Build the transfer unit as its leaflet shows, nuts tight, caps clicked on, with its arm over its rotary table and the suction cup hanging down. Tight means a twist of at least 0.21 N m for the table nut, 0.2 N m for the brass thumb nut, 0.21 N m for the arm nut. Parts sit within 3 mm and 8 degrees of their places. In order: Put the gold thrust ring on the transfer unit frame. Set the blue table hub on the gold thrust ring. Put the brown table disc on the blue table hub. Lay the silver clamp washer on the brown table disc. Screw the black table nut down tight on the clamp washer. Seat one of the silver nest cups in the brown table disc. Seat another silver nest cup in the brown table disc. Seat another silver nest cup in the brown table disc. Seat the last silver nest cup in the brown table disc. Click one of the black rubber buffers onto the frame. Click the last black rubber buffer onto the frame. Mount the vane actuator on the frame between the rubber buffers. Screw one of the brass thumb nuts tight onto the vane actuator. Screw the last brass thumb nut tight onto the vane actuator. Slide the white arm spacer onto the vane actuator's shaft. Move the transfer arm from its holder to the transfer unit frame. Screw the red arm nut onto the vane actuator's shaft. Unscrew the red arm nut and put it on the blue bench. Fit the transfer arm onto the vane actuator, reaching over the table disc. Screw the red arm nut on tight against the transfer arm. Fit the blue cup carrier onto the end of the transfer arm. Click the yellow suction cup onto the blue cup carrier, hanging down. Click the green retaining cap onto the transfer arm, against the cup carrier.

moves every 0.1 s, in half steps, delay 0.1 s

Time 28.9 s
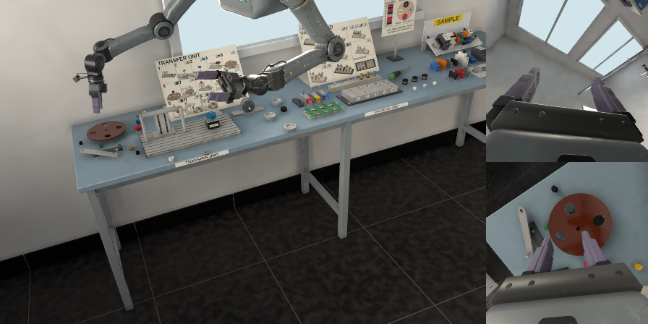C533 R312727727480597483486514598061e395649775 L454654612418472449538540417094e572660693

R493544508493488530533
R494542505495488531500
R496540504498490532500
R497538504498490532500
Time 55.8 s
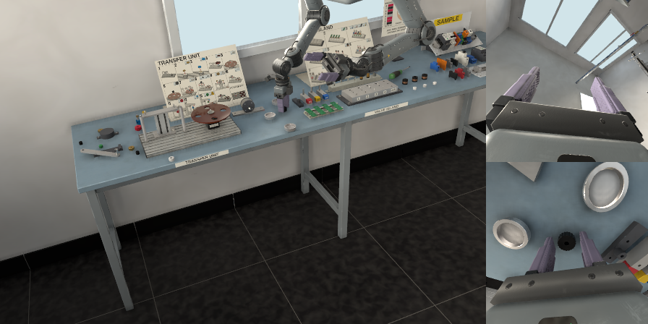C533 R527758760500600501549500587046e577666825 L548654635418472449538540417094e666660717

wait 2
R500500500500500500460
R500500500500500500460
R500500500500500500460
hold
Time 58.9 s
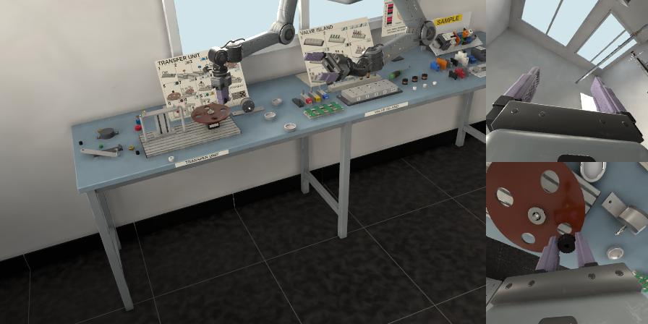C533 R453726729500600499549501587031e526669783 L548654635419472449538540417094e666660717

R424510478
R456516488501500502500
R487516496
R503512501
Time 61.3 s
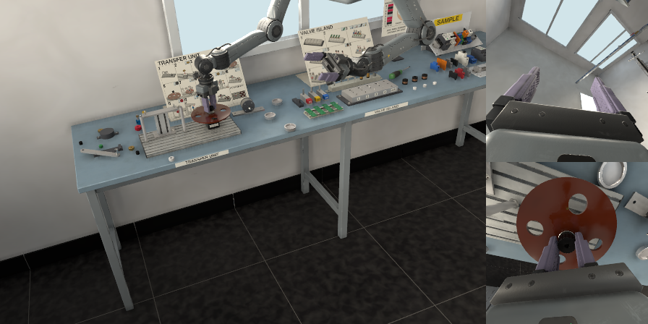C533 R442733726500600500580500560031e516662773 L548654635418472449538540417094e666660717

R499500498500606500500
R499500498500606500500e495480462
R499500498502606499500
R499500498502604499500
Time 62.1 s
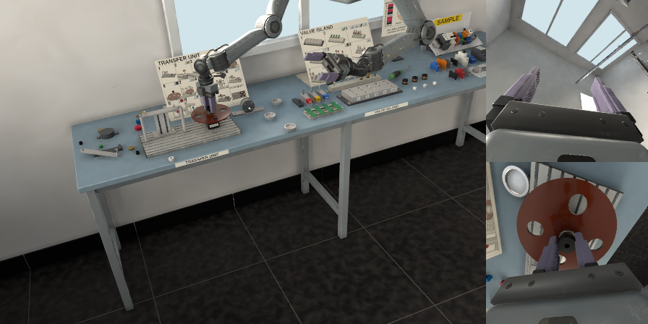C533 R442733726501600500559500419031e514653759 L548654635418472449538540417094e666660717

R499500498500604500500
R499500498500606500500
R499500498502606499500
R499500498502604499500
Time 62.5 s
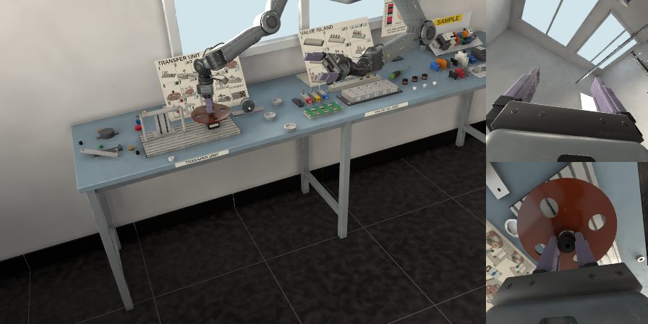C533 R442733726501600500483500401031e512647753 L548654635418472449538540417094e666660717

R499500498501606502500
R499500498501606502500
R499500498502604499500
R499500498502604499500
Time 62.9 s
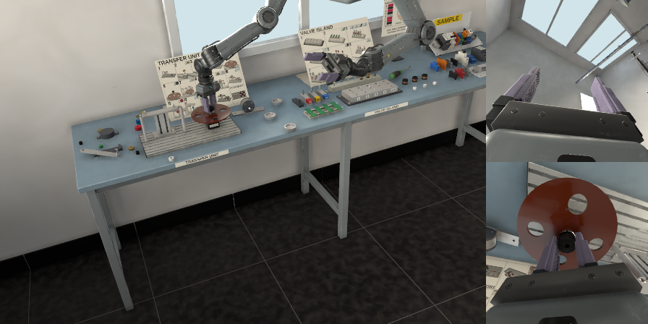C533 R442733726500600500418500442031e510643749 L548654635418472449538540417094e666660717

R499500498500606500500
R501500497500606500500
R501500497502604499500
R500500496500604500500
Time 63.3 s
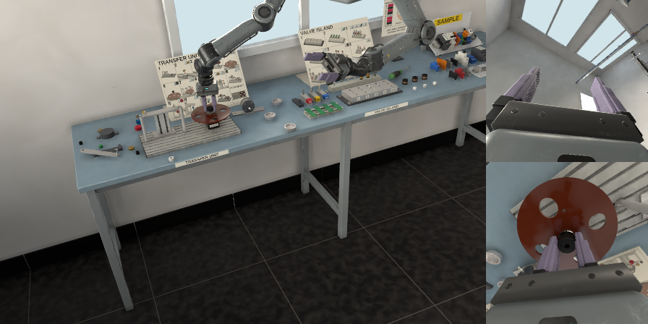C533 R442734726500600500402500518031e508639747 L548654635418472449538540417094e666660717

R498500496500606500500
R498500496500606500500
R498500496500604500500
R498500496500604500500
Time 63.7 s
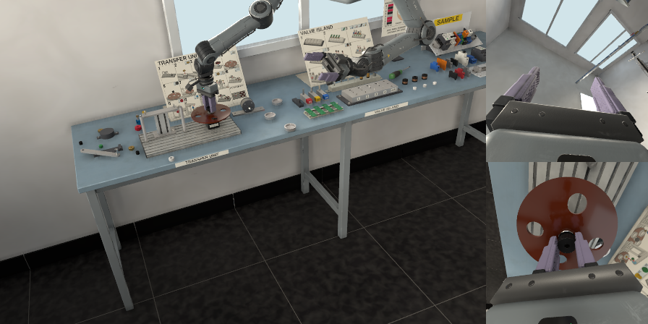C533 R442734726501600500444500583031e506635745 L548654636418472449538540417094e666660717

R498500496500604500500
R498500496500598500510
R500500496500562500508
hold
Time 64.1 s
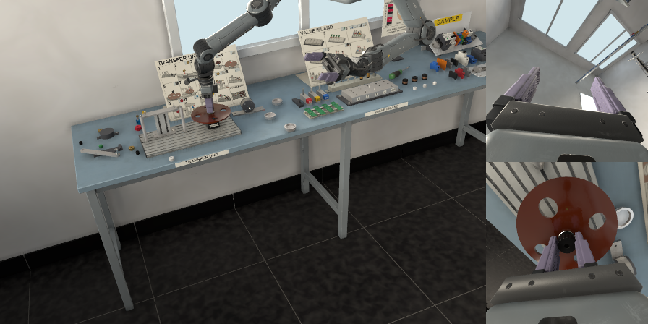C533 R442734726501600500513500599031e505632743 L548654636418472449538540417094e666660716

hold
R498500496500500500500
hold
hold
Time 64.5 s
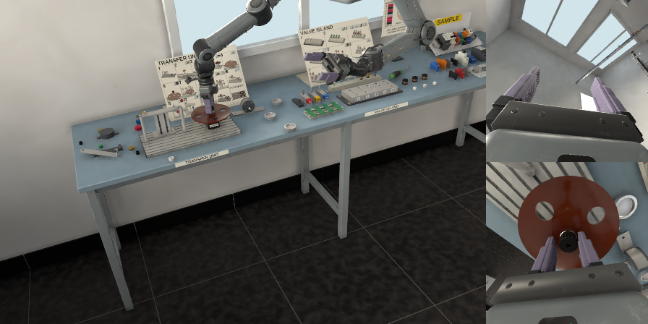C533 R442734725501600500517500599039e505632744 L548654635418472449538540417094e666660716

hold
hold
R500500500500456500500
R500500500500412500500
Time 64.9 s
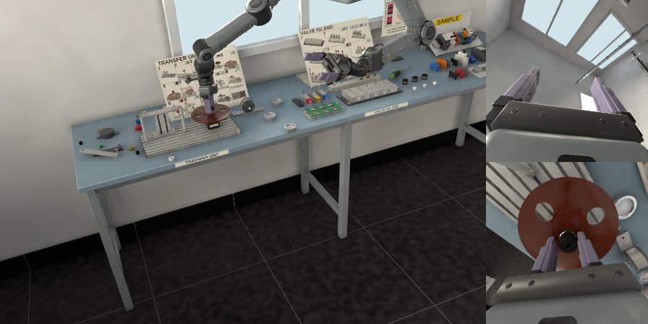C533 R442734725501600500504500600039e505632744 L548654635418472449538540417094e666660716

R503500501500396500500
R501500502500396500500
R500500500500396500500
R500502500500396500500
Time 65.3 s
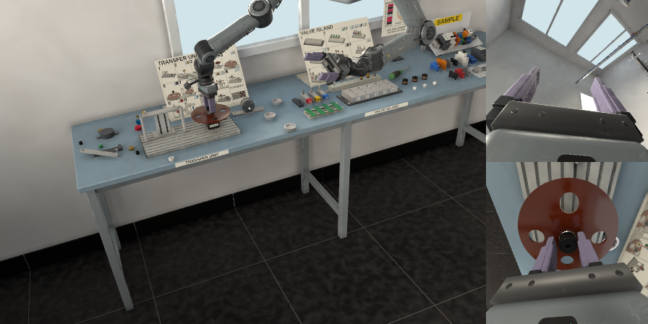C533 R442733725500600500431500573039e507636745 L548654635418472449538540417094e666660716

R500500500499396498500
R501500502499396498500
R500500500498394501500e513524509
R502502499498396501500
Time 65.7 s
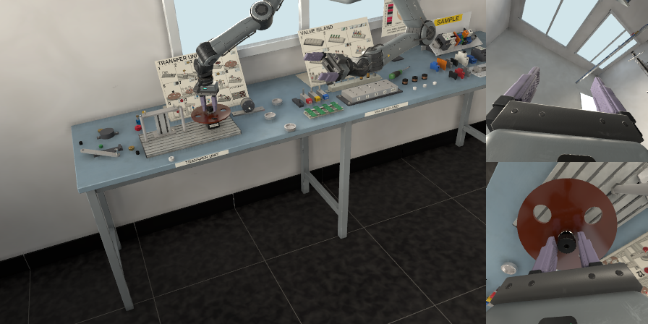C533 R442733725500600500400500501039e508639747 L548654635418472449538540417094e666660716

R502502499499396498500
R498500501499396498500
R498500501500396500500
R500500500498396501500
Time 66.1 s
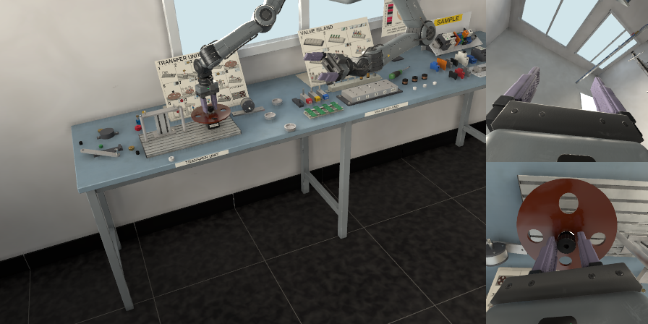C533 R442734725501600501429501430039e510643750 L548654635418472449538540417094e666660716

R500500500497396499500
R498500501500396500500
R500500500500396500500
R502502499499396498500e512530528
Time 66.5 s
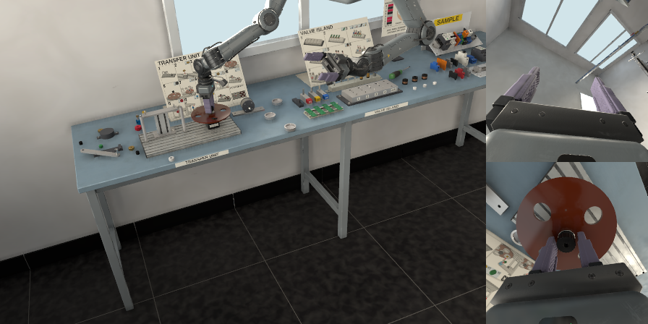C533 R442733725501600500501500400039e512648753 L548654635418472449538540417094e666660716

R501502502498396501500
R501500502498396501500
R500500500499396498500
R497500499500396500500
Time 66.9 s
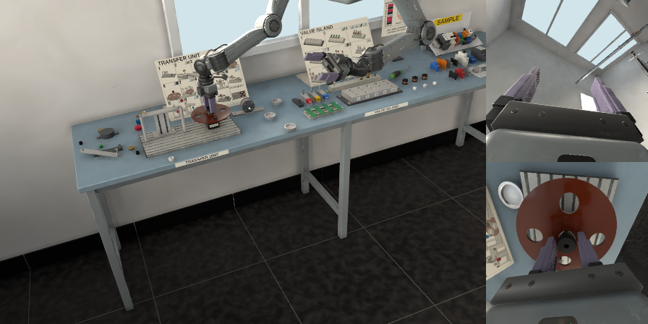C533 R442734725501600500572500431039e514655761 L548654635418472449538540417094e666660716

R498500501498396501500
R503502501497396499500
R500500500499396498500
R498500501498398501500
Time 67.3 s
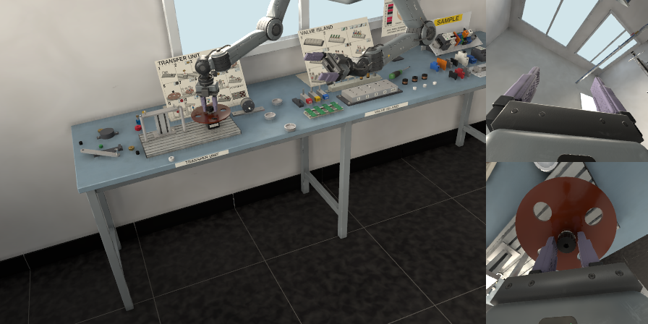C533 R442734725501600501600499504039e515660769 L548654635418472449538540417094e666660716

R500500500498398501500
R500500500497398499500
R497500499497396499500
R497500499498396501500
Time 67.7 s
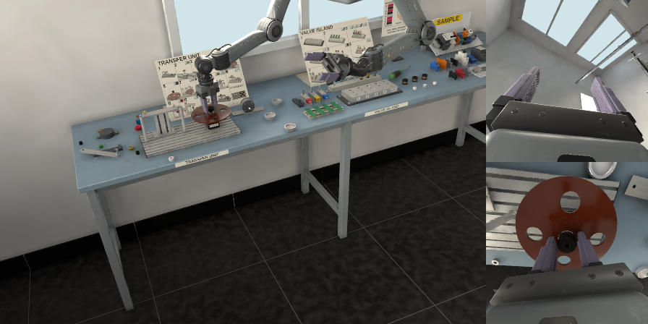C533 R442733725501600500567500574039e515662775 L548654635418472449538540417094e666660716

R503500501500396500500
R503500501499396498500e494500510
R499500498497398499500
R499500498497404499500
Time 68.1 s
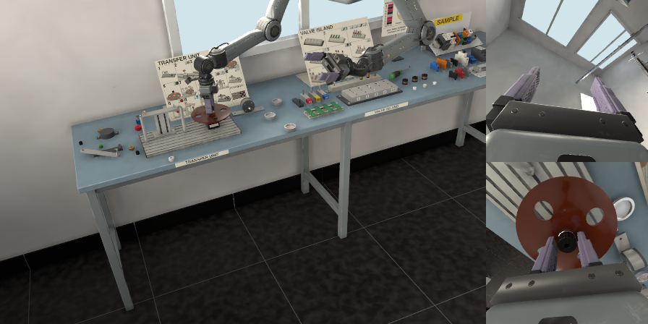C533 R442734725500600500494500600039e514662778 L548654635418472449538540417094e666660717

R499500503500440500500
hold
hold
R499500498499502498461
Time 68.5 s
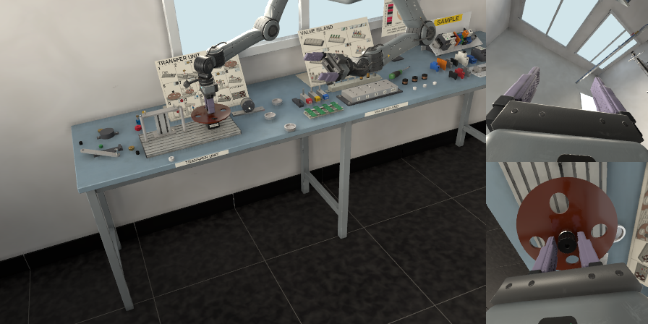C533 R442734725500600501468500595039e512662779 L548654635418472449538540417094e666660717

hold
R500500500
hold
hold
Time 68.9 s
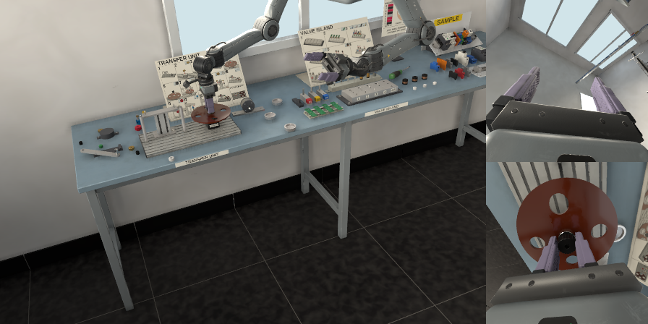C533 R442734726501600500468500595031e512662779 L548654635418472449538540417094e666660716

hold
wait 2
R502500499500544500500
R502500499501588502500
R501500497501604502500
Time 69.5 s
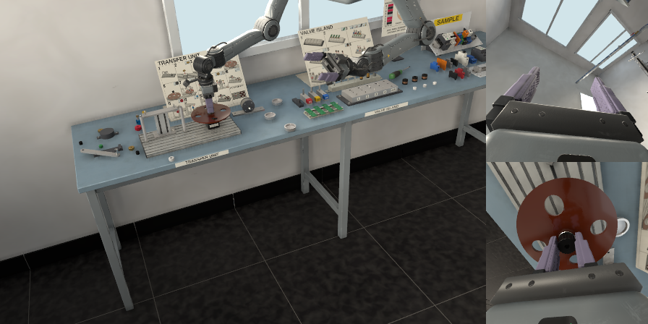C533 R442734726501600500500500600031e514662778 L548654635418472449538540417094e666660717

R501500497500606500500
R501500497500606500500
R501500497502606499500e507494474
R501500497502606499500
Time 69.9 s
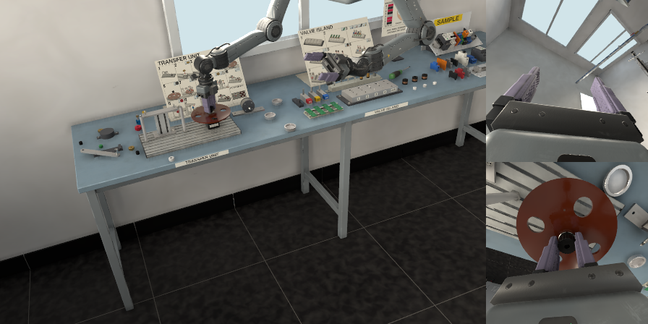C533 R442734726500600500571500570031e516662774 L548654636418472449538540417094e666660717

R501500497502606499500
R500500496502606499500
R500500496502606499500e495480462
R500500496500606500500
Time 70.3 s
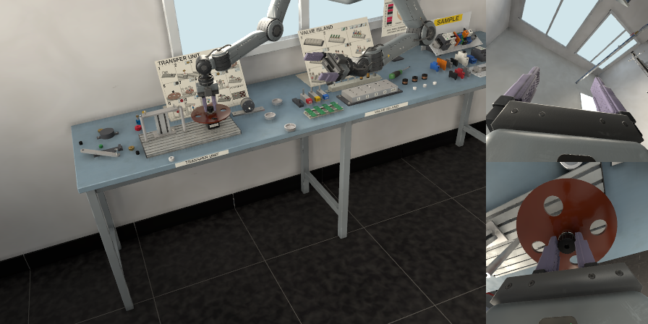C533 R442734726500600500600500498031e516660768 L548654636418472449538540417094e666660717

R500500496500606500500
R498500496500606500500
R498500496500606500500
R498500496500606500500
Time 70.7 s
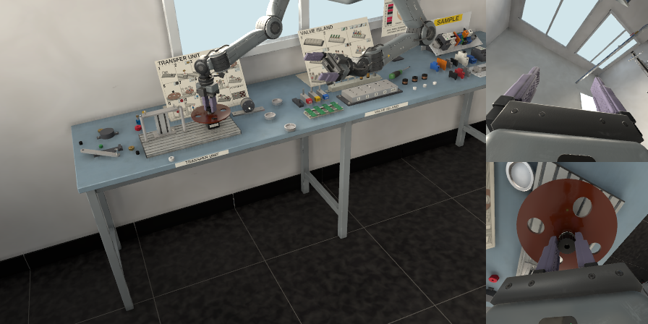C533 R442734726501600500568500427031e514655761 L548654636418472449538540417094e666660717

R498500496500606500500
R498500496500606500500
R498500496501606502500
R496500497501604502500
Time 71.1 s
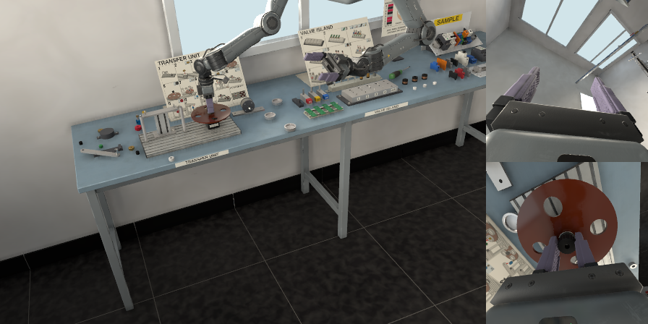C533 R442734726501600500495500400031e513649754 L548654636418472449538540417094e666660717

R496500497500604500500
R497500499500606500500
R497500499503606501500
R497500499503606501500
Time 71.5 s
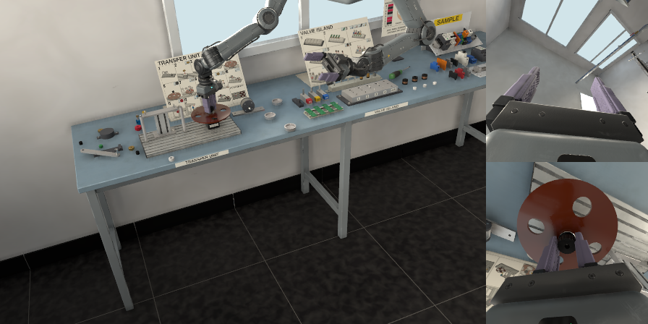C533 R442734726501600500426500433031e511644750 L548654635418472449538540417094e666660717

R497500499502606499500
R499500498500606500500
R499500498500606500500
R499500498502606499500
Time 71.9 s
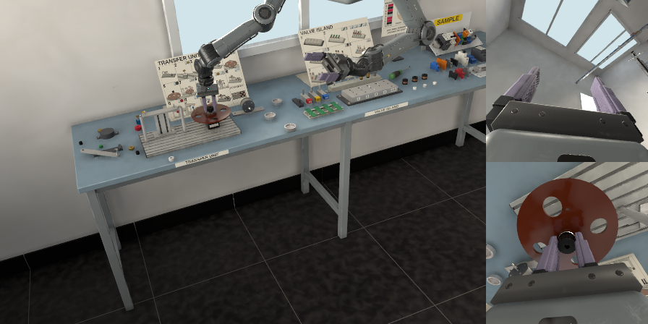C533 R442734726501600500400501507031e509640747 L548654635418472449538540417094e666660717

R500500500502606499500
R500500500500606500500
R499500498500604500500
R501498497500604500500
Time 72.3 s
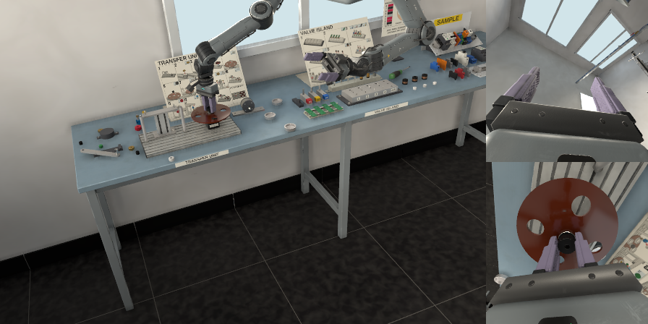C533 R442734726501600500435500576031e507636745 L548654635418472449538540417094e666660716

R501498497500604500500
R501498497502604499500
R501498497502598499510
R501498497500562500508
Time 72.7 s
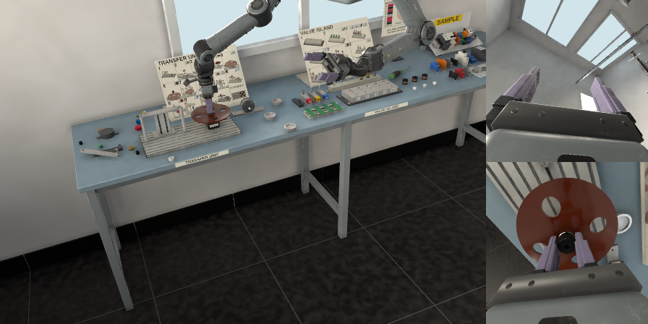C533 R442734726501600500508500600031e505633744 L548654636418472449538540417094e666660717

hold
hold
hold
hold
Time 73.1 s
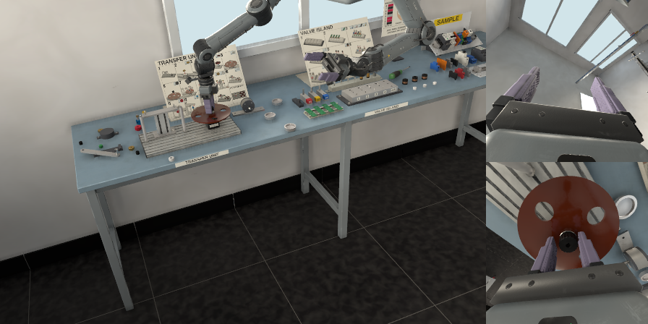C533 R442734725500600500517500599039e505632743 L548654635418472449538540417094e666660716

hold
hold
R500500500500456500500
R500500500500412500500
R502502499500396500500
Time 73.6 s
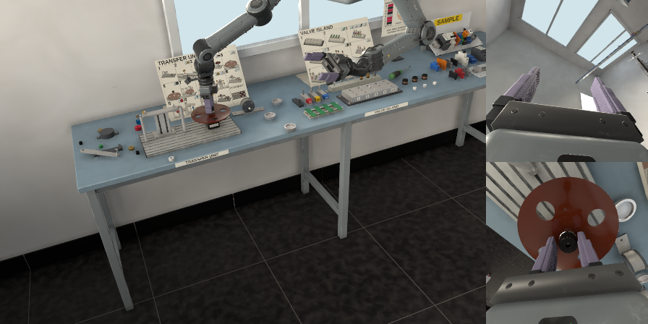C533 R442734725500600500494500600039e506633744 L548654635418472449538540417094e666660716

R501502502500396500500
R501500502500396500500
R500500500499396498500
R500500500499396498500
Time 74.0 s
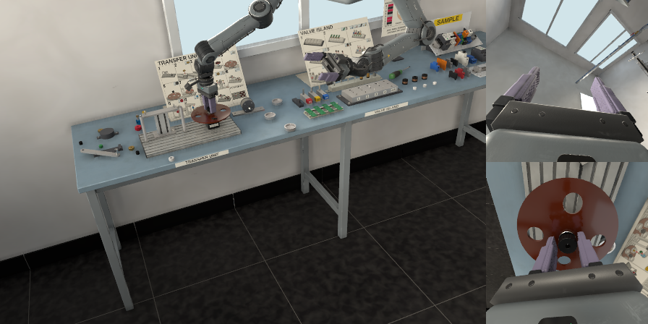C533 R442734725500600500424500565039e507637746 L548654635418472449538540417094e666660716

R498500501498396501500
R502502499498396501500
R502502499500396500500
R498500501500396500500
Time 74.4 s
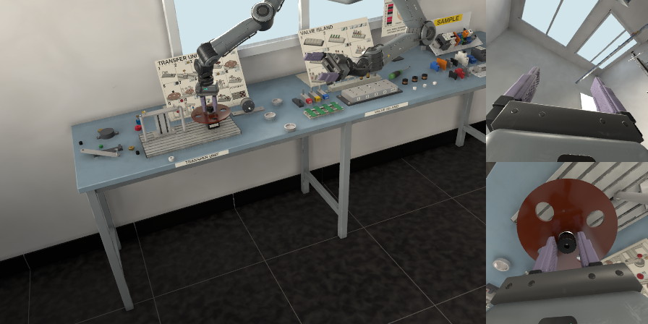C533 R442734725500600500400500492039e509640747 L548654635418472449538540417094e666660716

R498500501499396498500
R500500500499396498500
R500500500500396500500e513526518
R500500500498396501500
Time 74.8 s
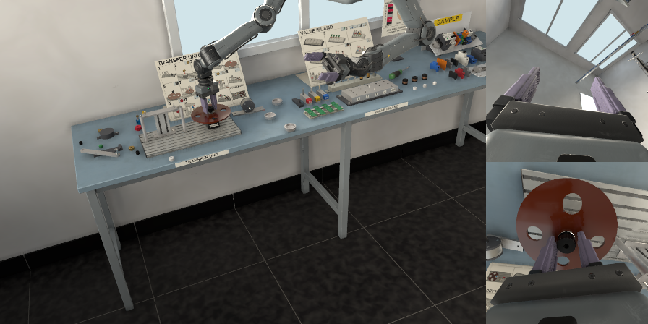C533 R442734725501600500436501423039e510644750 L548654635418472449538540417094e666660716

R503502501499396498500
R500500500499396498500
R500500500498396501500
R498502501498396501500
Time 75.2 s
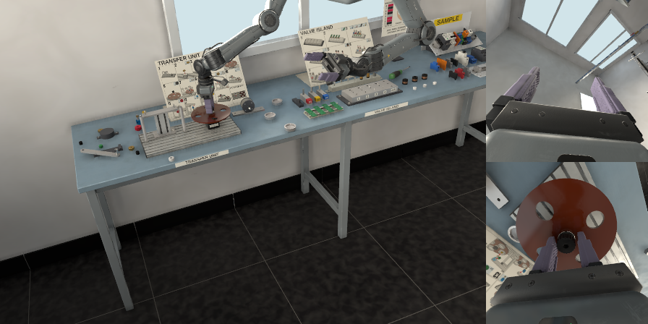C533 R442734725501600500511500401039e513650755 L548654635418472449538540417094e666660716

R500502500500396500500
R498500501500396500500
R500500500499396498500
R501500502497396499500
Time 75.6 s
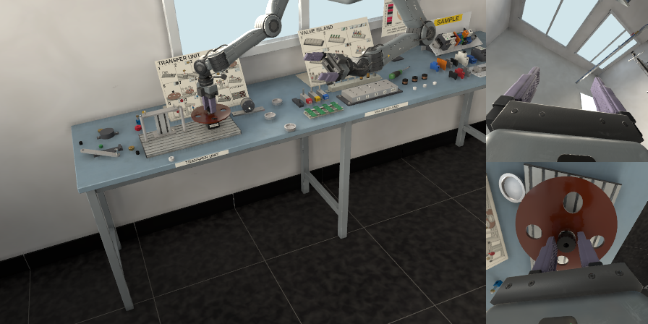C533 R442734725500600501579500438039e514656762 L548654635418472449538540417094e666660716

R500500500497396499500
R500502500498396501500
R498500501498396501500
R500500500500398500500
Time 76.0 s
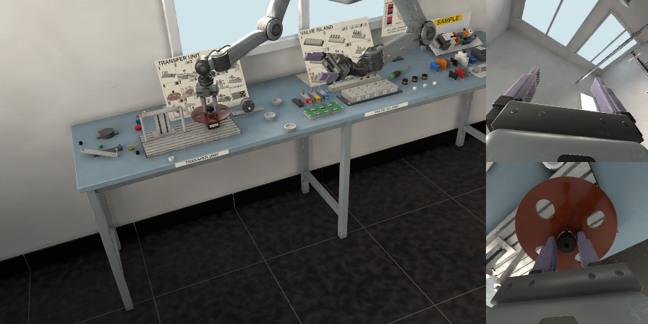C533 R442734725500600500599500514039e516661770 L548654635418472449538540417094e666660716

R500500500499398498500
R500500500497396499500
R500500500497396499500
R500500500497398499500
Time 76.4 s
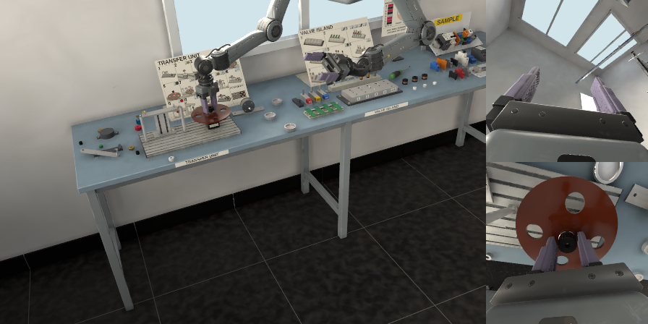C533 R442734725501600501559499581039e515662776 L548654635418472449538540417094e666660716

R500500500497398499500
R500500500498396501500e494498510
R500500500498404501500
R502500499499440498500
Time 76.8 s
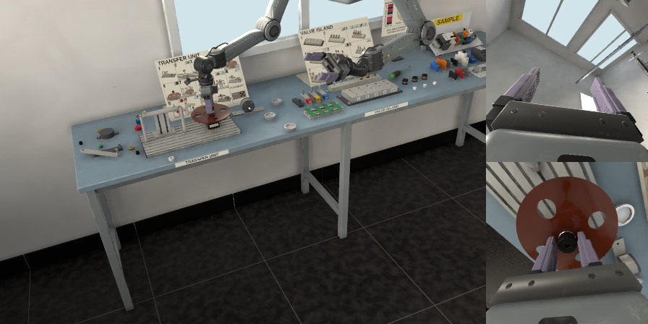C533 R442734725500600500485500599039e513662778 L548654635418472449538540417094e666660716

R498500501
hold
R499500498500502500461
hold
